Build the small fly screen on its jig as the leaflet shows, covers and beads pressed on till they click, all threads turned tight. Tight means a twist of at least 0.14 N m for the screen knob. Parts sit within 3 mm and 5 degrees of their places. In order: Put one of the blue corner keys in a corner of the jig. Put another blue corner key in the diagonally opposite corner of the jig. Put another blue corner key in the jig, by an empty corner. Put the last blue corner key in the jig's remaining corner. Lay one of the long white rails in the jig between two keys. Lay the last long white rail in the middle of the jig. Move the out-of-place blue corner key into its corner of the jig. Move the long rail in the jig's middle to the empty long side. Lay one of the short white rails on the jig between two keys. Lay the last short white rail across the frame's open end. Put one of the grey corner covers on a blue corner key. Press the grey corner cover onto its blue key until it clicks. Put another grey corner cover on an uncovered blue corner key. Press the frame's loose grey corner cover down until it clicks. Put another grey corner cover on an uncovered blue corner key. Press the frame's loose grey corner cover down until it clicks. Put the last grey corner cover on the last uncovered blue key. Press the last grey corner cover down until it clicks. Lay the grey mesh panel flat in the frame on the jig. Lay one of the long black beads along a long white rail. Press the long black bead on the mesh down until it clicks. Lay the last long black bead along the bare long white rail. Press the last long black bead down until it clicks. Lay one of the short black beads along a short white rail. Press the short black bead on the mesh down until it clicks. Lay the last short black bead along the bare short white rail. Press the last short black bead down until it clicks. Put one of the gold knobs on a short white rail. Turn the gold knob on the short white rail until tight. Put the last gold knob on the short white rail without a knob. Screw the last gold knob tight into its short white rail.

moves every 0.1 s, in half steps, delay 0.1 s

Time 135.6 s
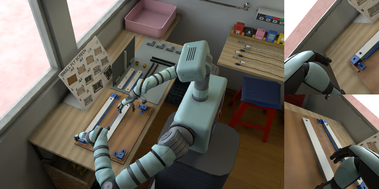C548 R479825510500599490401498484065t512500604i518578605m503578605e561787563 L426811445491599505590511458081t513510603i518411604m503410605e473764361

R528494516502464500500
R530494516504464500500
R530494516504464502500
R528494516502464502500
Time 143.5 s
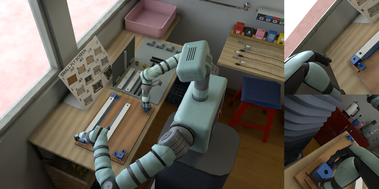C548 R508830522504600496474498404031t513511605i519560605m504549607e575772576 L426811445491599505590511458081t513510603i518411604m503410605e473764361

R502508498
R502508500
R500508500
R500510500
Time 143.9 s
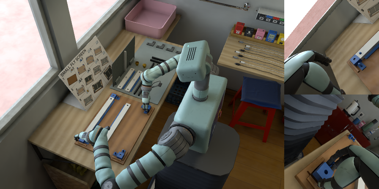C548 R508832522504600497474498404031t513511605i519560605m504549607e575774575 L426811445491599505590511458081t513510603i518411604m503410605e473764361

R502510500
R502508498
hold
hold
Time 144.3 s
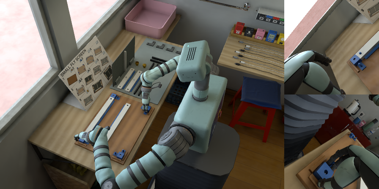C548 R508835522504600497473498404031t513511605i519560605m504549607e574775575 L426810445491599505590511458081t513510603i518411604m503410605e473764361

R502502500t499519497i499495499m501485494
hold
R502498500500500500500
R502498500
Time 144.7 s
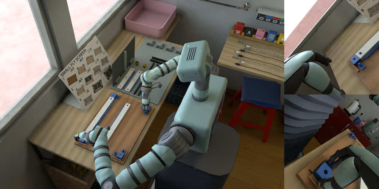C548 R508835522504600497473498404030t513511605i520559605m505549607e574775575 L426811445491599505590510458081t513510603i518411604m503410605e473764362

hold
hold
hold
hold
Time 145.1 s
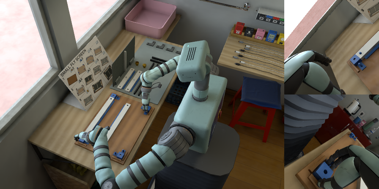C548 R508835522504600497473498404030t514511605i520559605m506549607e574775575 L426811445491599505590511458081t513510603i518411604m503410605e473764361

hold
Rt499519497m499484493
Rt499518497
Rt499509499i498499500m498492497
R506502500t499500500i499500500m499500500
R506502500500500500500t499499500i499501500m500501499
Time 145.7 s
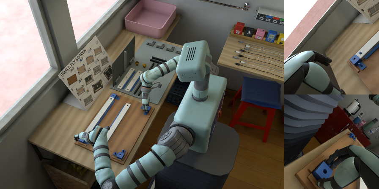C548 R508835522504600497473498404030t515511605i521559605m506549608e574775575 L426811445491599505590510458081t513510603i518411604m503410605e473764361

R504502500t500498500i500502500m501502499
R504502500500500500500t500498500i500502500m501503499
Rt500496500i499504500m501504500
Rt499491499i499511500m501513498
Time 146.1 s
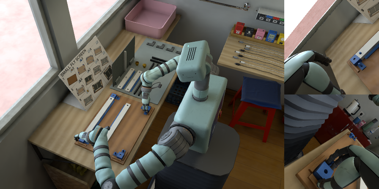C548 R508835522504600497473498404033t514510605i522561605m505551607e575775575 L426811445491599505590510458081t513510603i518411604m503410605e473764361

Rt499484499i499518500m500524497
Rt499481498i497521499m499531495
Rt500493500i495516498m498527495
Rt500502501i497501500m498513498
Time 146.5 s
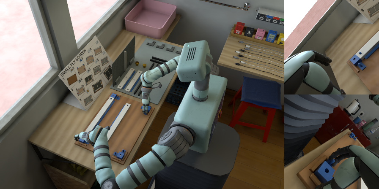C548 R508835522504600497473498404066t513496604i520578605m505572605e575775575 L426811445491599505590510458081t513510603i518411604m503410605e473764361

Rt500507501i499494501m499497502
Rt500507500i501492501m500491503
Rt500505500
Rt500503500i500498500m500496501
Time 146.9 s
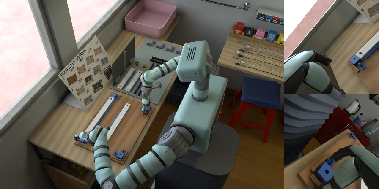C548 R508835522504600497473498404067t513500605i518578605m503580604e575775575 L426810445491599505590511458081t513510603i518411604m503410605e473764361

hold
hold
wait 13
R502492498
R502486498
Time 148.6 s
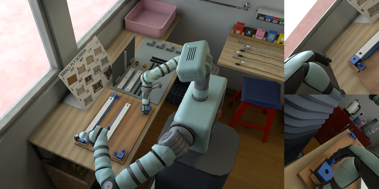C548 R508835522504600497473498404061t513502605i518576605m504576605e575775575 L426811445491599505590511458081t513510603i518411604m503410605e473764361

R502476500
R502464500
R492462496500506500500
R480468490500516500500i500499500m500499500
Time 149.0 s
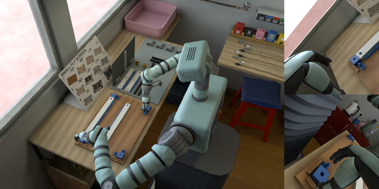C548 R508831522504600497473498404061t513502605i518576605m504576605e575772576 L426811445491599505590511458081t513510603i518411604m503410605e473764361

R474478486500526502500t500505500i500494500m500495500
R470486484500532502500
R470490484500536500500i500494500m500495500
R472492484500538500500t500504500m500496500
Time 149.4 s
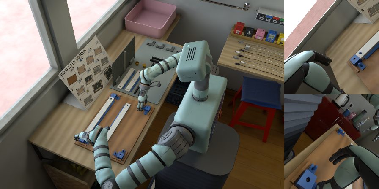C548 R502826519503600496453498412052t513506605i518571605m504572605e573771576 L426811445491599505590510458081t513510603i518411604m503410605e473764361

R472494484500536502500i500497500m500499500
R472494486502536502500t500509500i500494500m500497500
R472494486502536500500t500501500i500499500m500499500
R470494484500536502500i500502500
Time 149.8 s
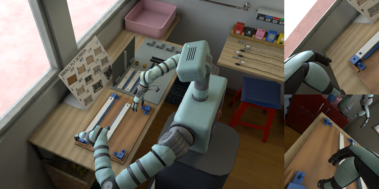C548 R495825516502600497431499428043t513512605i518566605m504569605e570773575 L426811445491599505590511458081t513510603i518411604m503410605e473764361

R470494484500536502500i500503500
R472494484502536500500t500499500
R470494484502536500500
R470494484500536502500
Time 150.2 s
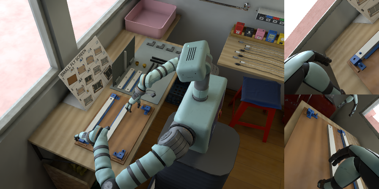C548 R489824513501600497415499447046t513510605i518568605m504569605e566777572 L426811445491599505590511458081t513510603i518411604m503410605e473764361

R472496484500538502500
R472494484502538500500
R470494484502536500500
R470494484502536500500
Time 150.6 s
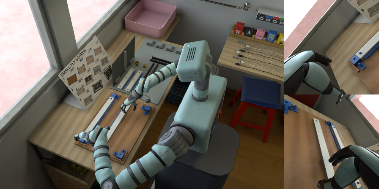C548 R482824510500600497404499472046t513510605i518568605m504569605e560783566 L426811445491599505590511458081t513510603i518411604m503410605e473764361

R470496484502536500500
R472496484502536500500
R472496486500536500500
R470498486500536502500
